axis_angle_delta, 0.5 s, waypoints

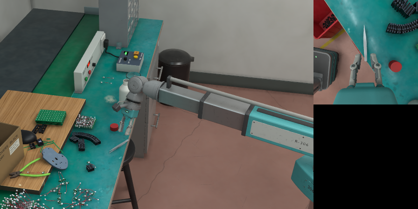R 464 -685 60, 41 11 -90, 24 -97 -1, 22. Camera 1305 529 1156, -53 -65 -55, -79 61 5

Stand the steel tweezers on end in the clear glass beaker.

position: 0.0 0.0 -5.0
